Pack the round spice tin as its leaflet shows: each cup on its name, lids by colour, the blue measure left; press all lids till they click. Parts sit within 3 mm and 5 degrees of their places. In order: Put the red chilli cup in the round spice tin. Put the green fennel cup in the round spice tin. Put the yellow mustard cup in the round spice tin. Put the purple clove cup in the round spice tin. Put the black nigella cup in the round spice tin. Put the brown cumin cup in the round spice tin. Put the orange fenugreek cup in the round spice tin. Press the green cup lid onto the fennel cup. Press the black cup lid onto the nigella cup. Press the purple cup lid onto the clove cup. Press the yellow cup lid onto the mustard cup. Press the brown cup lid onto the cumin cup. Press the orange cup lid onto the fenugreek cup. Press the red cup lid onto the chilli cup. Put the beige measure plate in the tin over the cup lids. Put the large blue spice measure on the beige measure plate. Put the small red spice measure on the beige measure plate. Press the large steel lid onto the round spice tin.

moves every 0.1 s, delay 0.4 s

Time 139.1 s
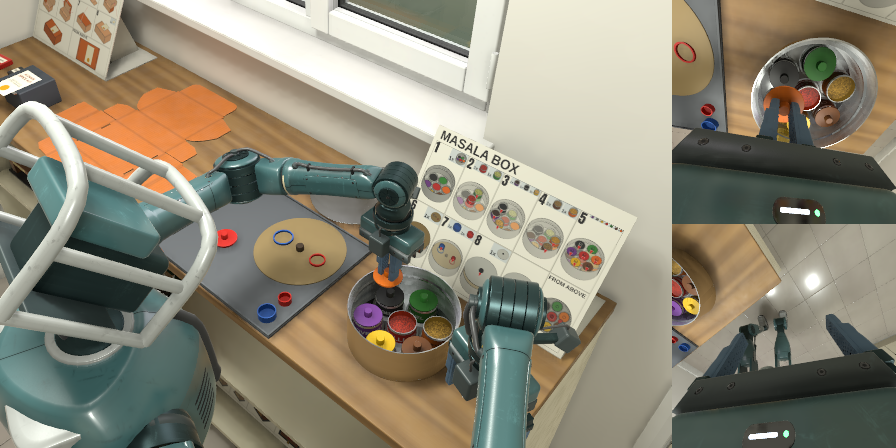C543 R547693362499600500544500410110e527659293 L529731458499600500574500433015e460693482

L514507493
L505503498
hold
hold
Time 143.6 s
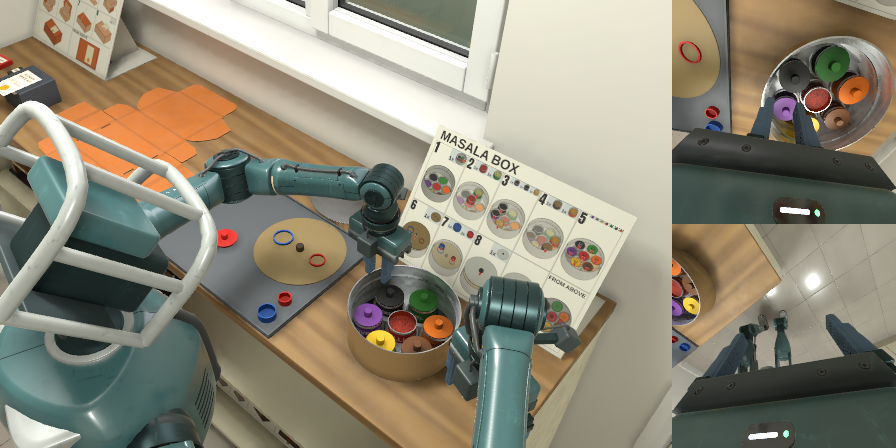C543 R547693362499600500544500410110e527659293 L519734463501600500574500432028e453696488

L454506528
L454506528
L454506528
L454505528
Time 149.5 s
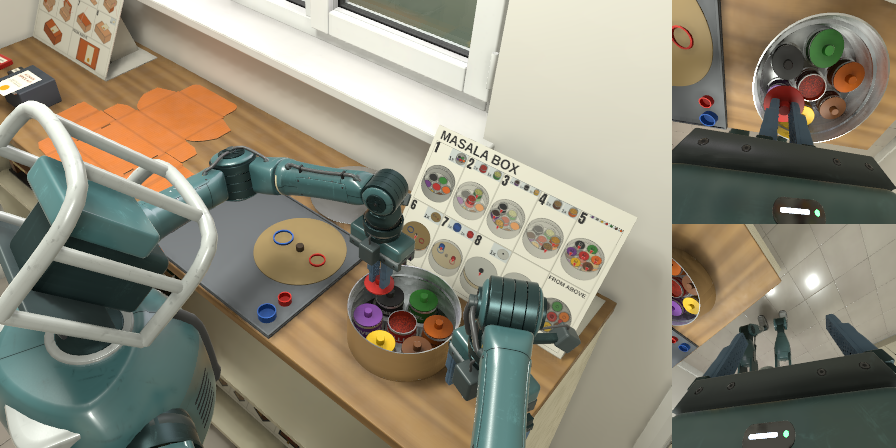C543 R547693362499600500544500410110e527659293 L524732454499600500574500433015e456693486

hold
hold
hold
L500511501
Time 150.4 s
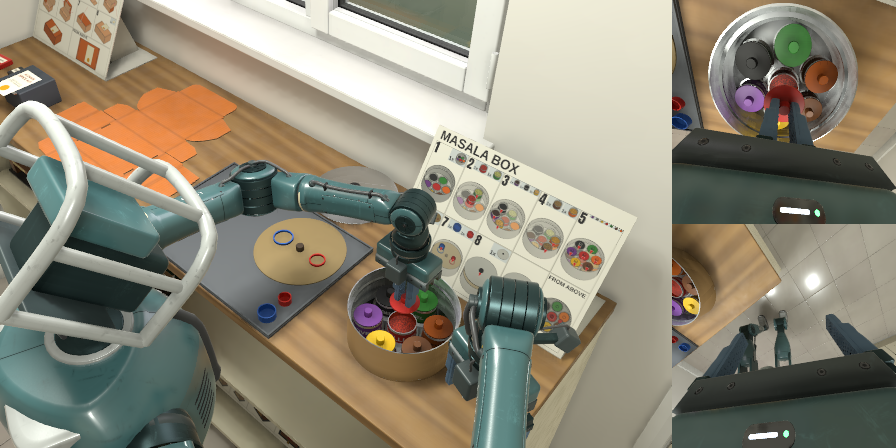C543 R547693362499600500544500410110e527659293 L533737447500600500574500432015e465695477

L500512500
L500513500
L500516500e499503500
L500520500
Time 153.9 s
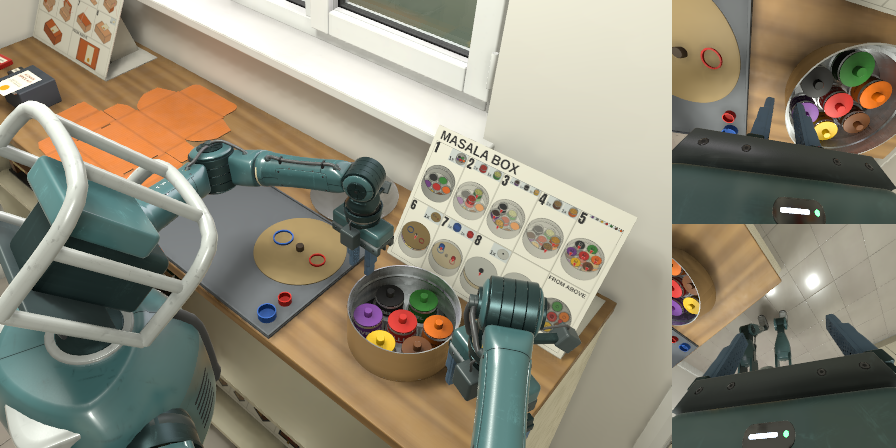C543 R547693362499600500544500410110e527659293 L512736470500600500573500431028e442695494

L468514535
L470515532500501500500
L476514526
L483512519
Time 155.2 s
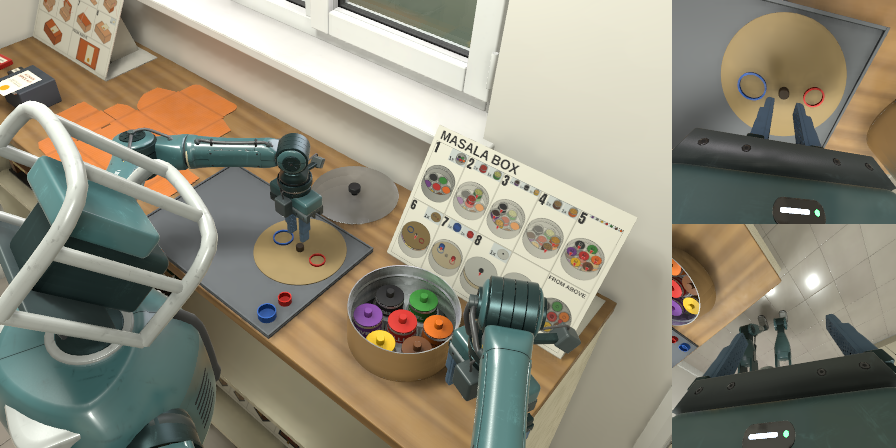C543 R547693362499600500544500410110e527659293 L481748503500600500571500430028e406694502

L500511500e500504499
L500506500
hold
L500501500
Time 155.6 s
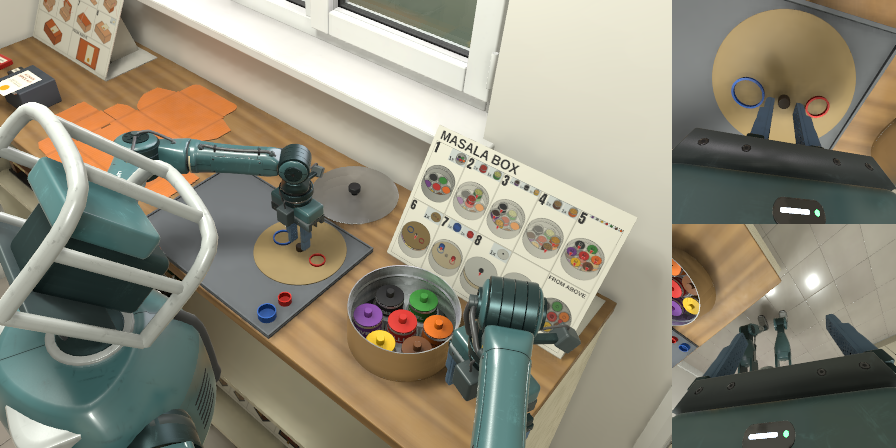C543 R547693362499600500544500410110e527659293 L481756504500600500574500432028e407695502

hold
hold
L500500500500500500472
hold
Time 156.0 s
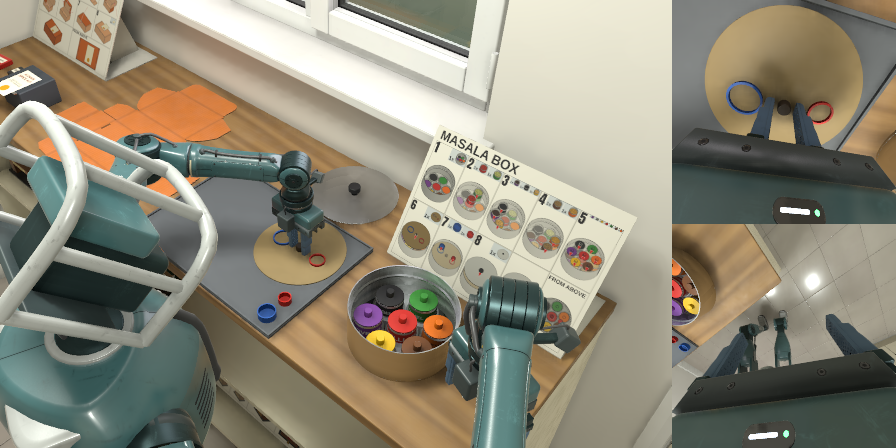C543 R547693362499600500544500410110e527659293 L481759504500600500574500432028e407696501

hold
hold
hold
hold
L500493500
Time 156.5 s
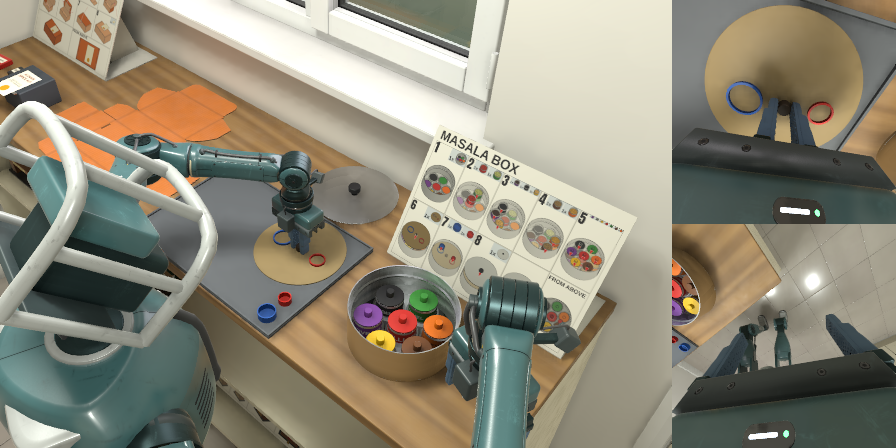C543 R547693362499600500544500410110e527659293 L481759504500600500574500432018e407696501

L500480500
L503467497
L508459492
L516460485
L524466477
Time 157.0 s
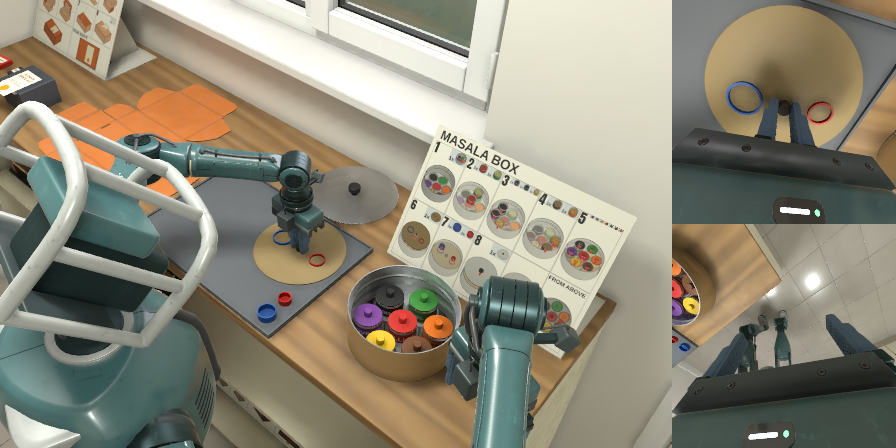C543 R547693362499600500544500410110e527659293 L481758504500600500574500432017e407696501

L531474470
L534482467
L536489465e542499492
L536493464e543498489
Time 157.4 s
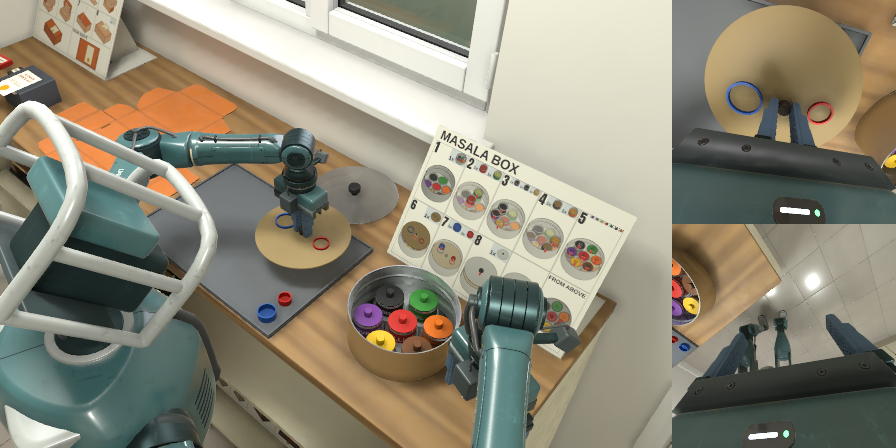C543 R547693362499600500544500410110e527659293 L485742500500600500574500432017e411693502

L536496464e542500486
L537498465e542500483
L537499464
L537500464
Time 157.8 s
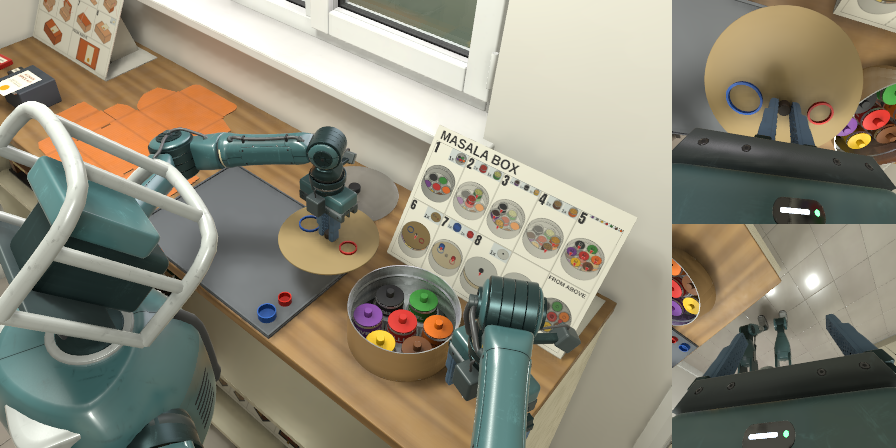C543 R547693362499600500544500410110e527659293 L500734486500600500574500432017e428693500

L536503465
L534506467
L528509472
L521510479
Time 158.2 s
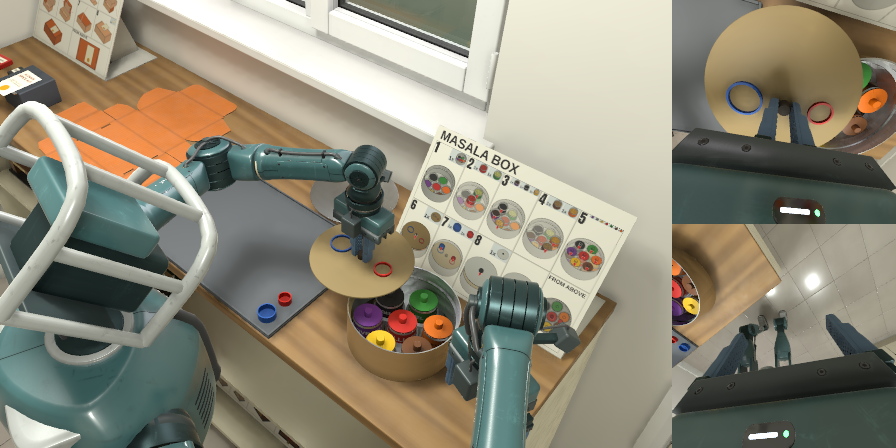C543 R547693362499600500544500410110e527659293 L516732471499600500574501433017e447693492

L512508487
L505503495
hold
hold
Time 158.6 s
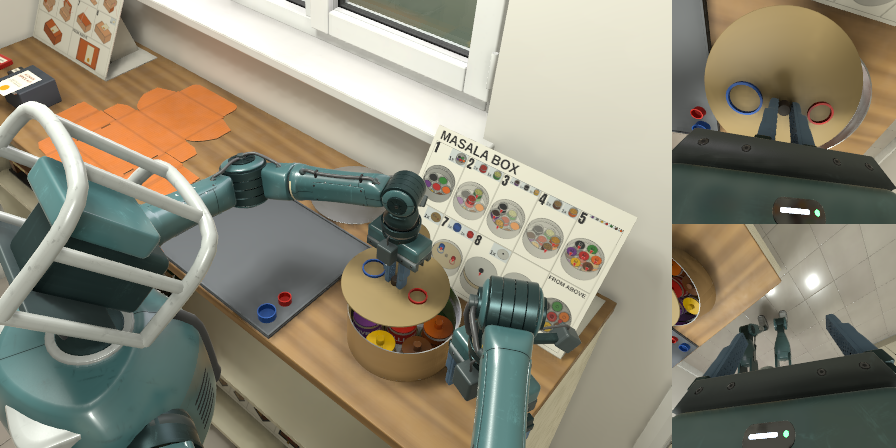C543 R547693362499600500544500410110e527659293 L531735456499600500574501432017e462694481

L498500493
L497500486
L498501487
L499501492
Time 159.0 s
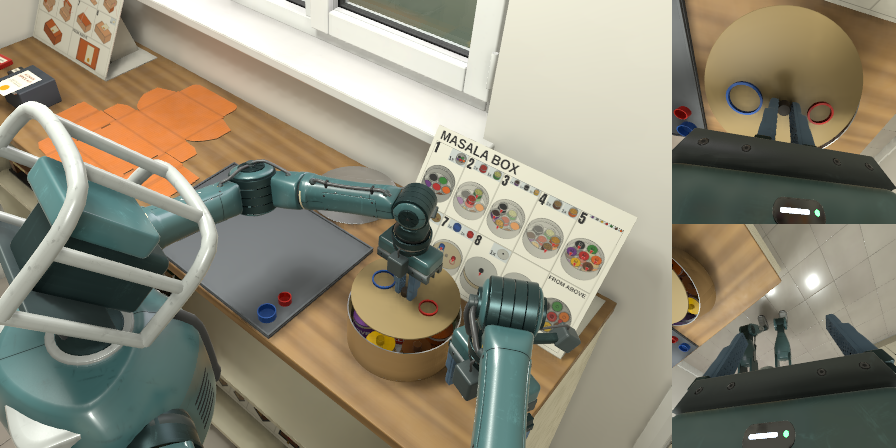C543 R547693362499600500544500410110e527659293 L534737453500600500574500432017e465695478

L500503496
L500504499
L500504500
L500505500e499499501
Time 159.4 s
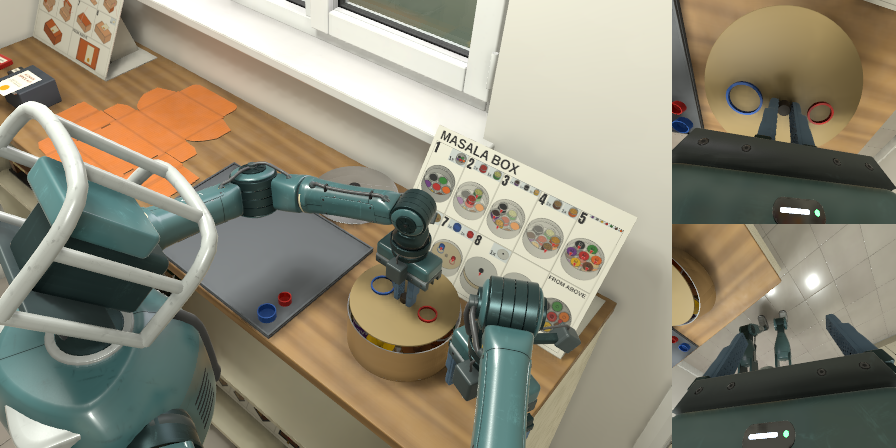C543 R547693362499600500544500410110e527659293 L533737449500600500574500432017e465695477

L500508500
L500510500
L499511500
L500510500
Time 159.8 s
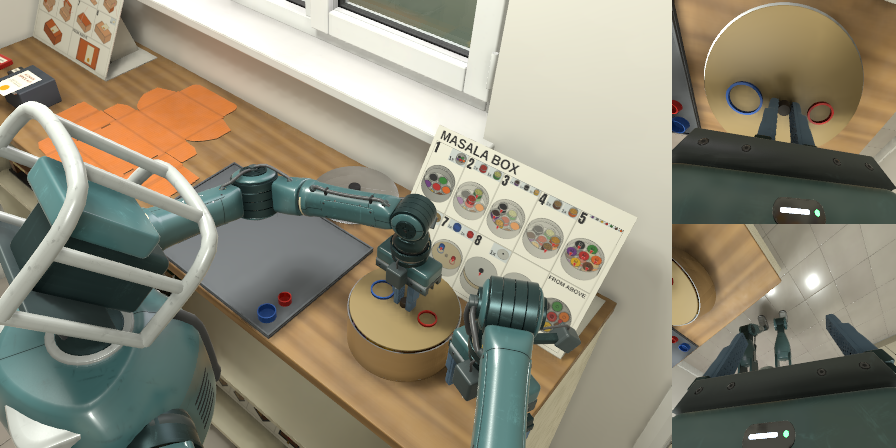C543 R547693362499600500544500410110e527659293 L533739448500600500574500432017e465696477

L500507500
L500504500
L500502500
hold
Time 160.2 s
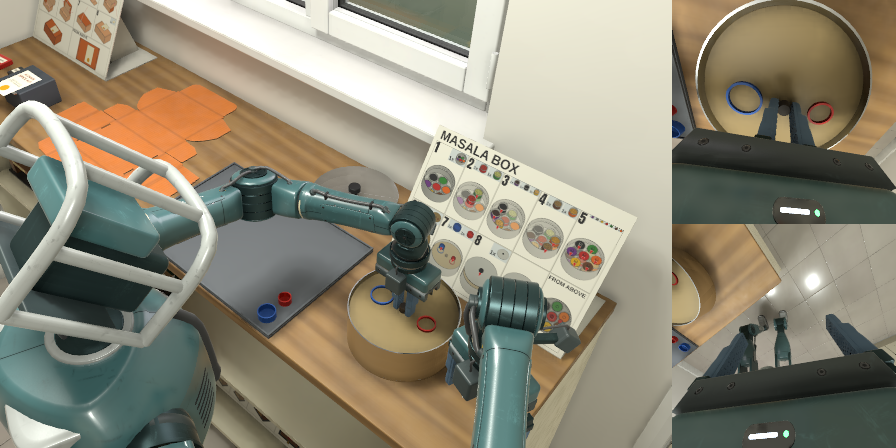C543 R547693362499600500544500410110e527659293 L533743448500600500574500432017e465697477

hold
L500501500500500500510
L500501500500500500509
hold
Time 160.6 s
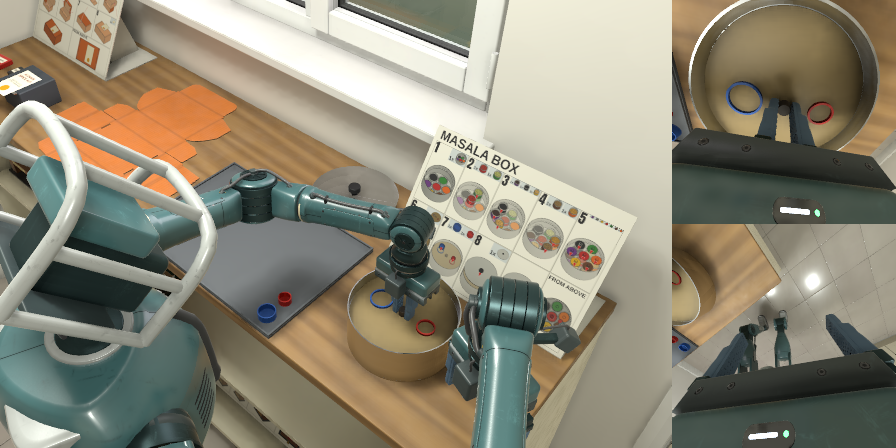C543 R547693362499600500544500410110e527659293 L533745448500600500574500432017e465698477

hold
L499492500
L498479500
L492470502
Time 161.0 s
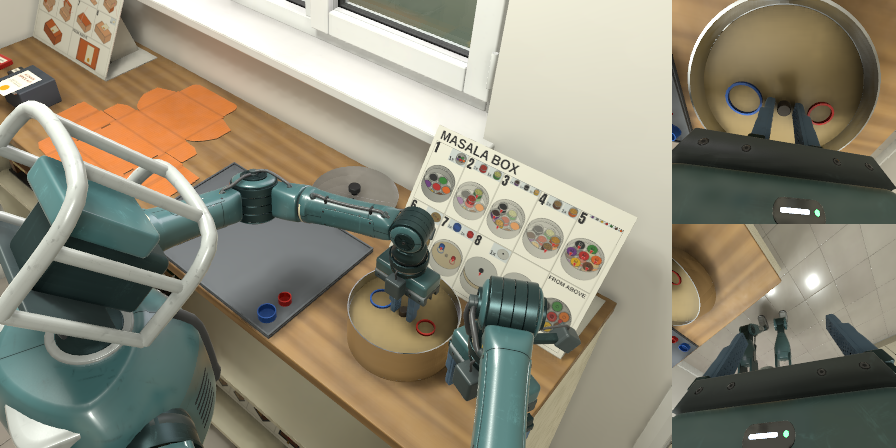C543 R547693362499600500544500410110e527659293 L533745448500600500574500432026e465699477

L482469504
L469476506e479490522
L457487507e469488529
L450498508e462494530
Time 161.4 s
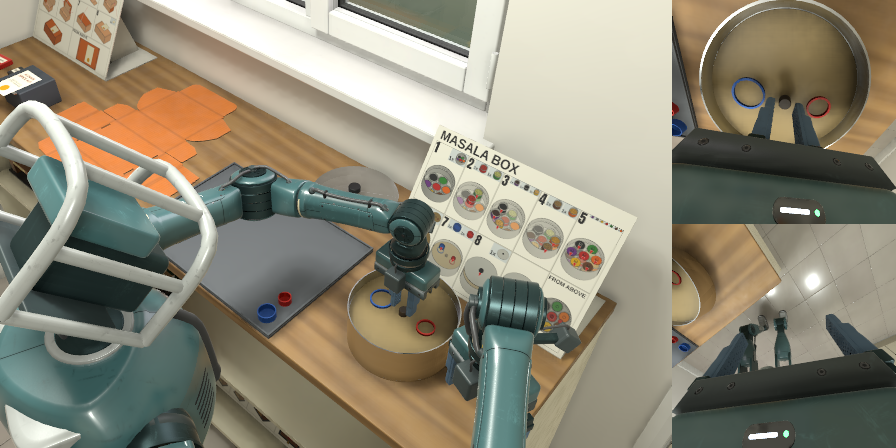C543 R547693362499600500544500410110e527659293 L533741448500600500574500432026e465697477

L448506509e460502526
L448513509499500501500e457507523
L449515509e454506521
L449516508
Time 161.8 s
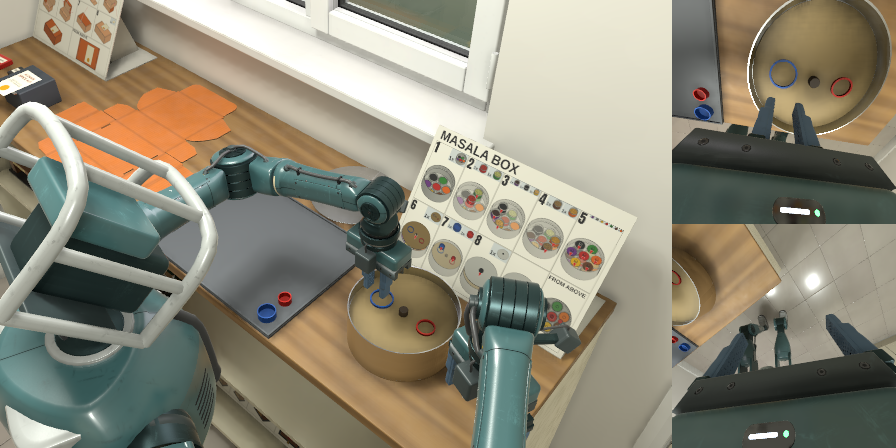C543 R547693362499600500544500410110e527659293 L517731451501600501574500432026e456692486

L449517508
L451518508
L453519508
L460518507
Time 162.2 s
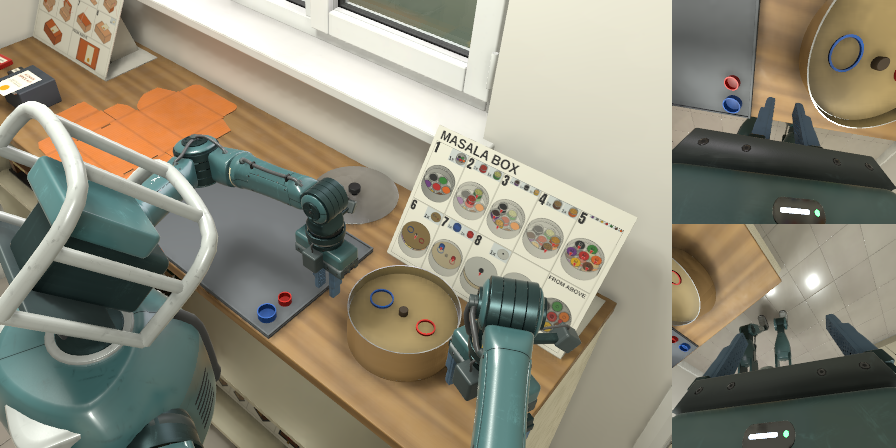C543 R547693362499600500544500410110e527659293 L495736454501600500574499432026e437693496

L470515505
L482509503
L493504501
L499501500
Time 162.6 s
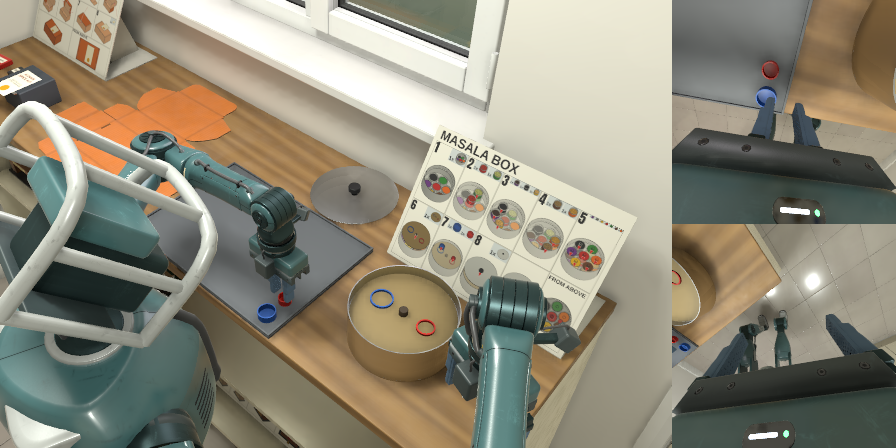C543 R547693362499600500544500410110e527659293 L474744458501600500574500432026e416695501

hold
L500500500
L500502500500500500522
L500507499
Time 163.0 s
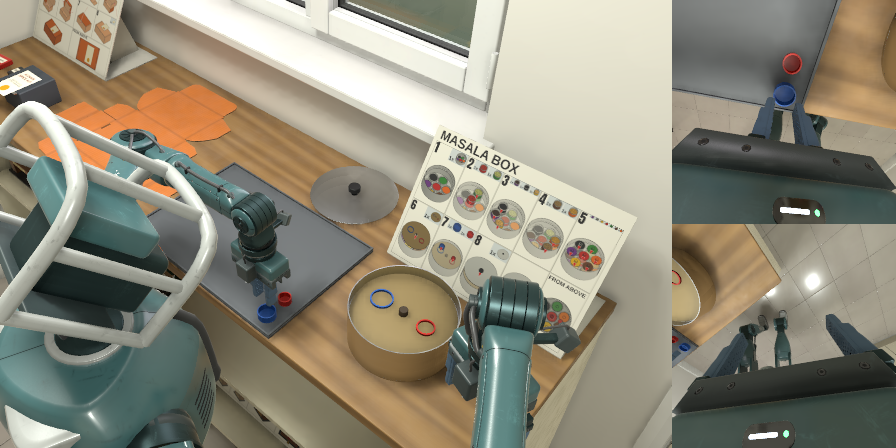C543 R547693362499600500544500410110e527659293 L467747459500600500574500432026e406694502

L500512498
L500516499
L501517500
L500517500
L500513499
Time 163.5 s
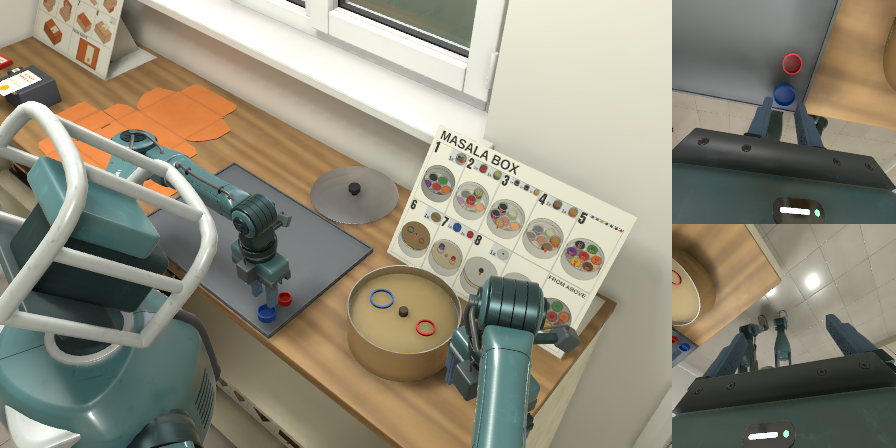C543 R547693362499600500544500410110e527659293 L467749459500600500574500432036e406694502

L500508500
L500504500
L500502500
hold
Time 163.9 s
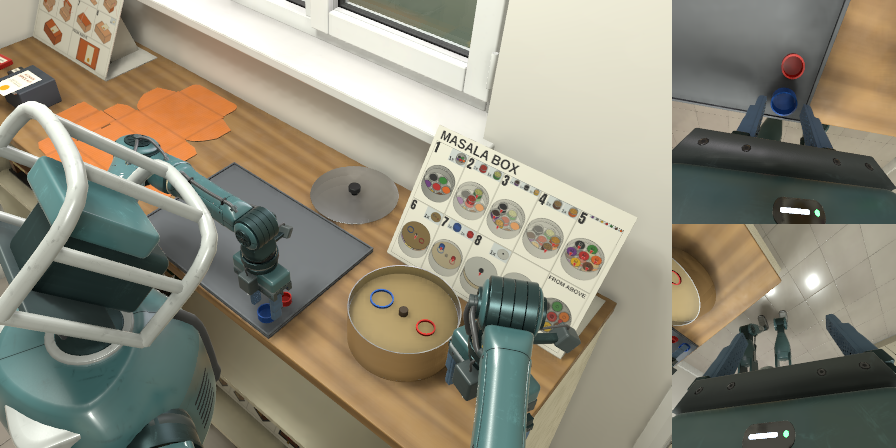C543 R547693362499600500544500410110e527659293 L467756458500600500574500432048e406697501

hold
L500500500500500500486
hold
hold
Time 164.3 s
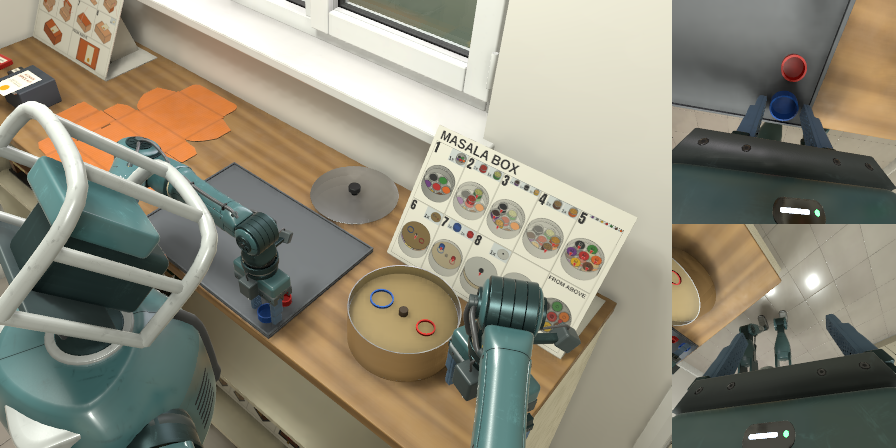C543 R547693362499600500544500410110e527659293 L467758458500600500574500432048e406698501

hold
L500498500
L503487500500500500496
L508474500
